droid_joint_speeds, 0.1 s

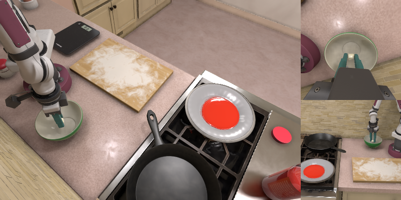R joints 60 21 144 -27 24 -59, 83 -206 55, -15 0 -99, 22 -97 -4, 22. Camera 325 -533 610, 10 55 -83, 99 -14 3

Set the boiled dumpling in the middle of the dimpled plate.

[0.00, -0.32, -0.02, 0.16, 0.37, -0.37, 0.73]
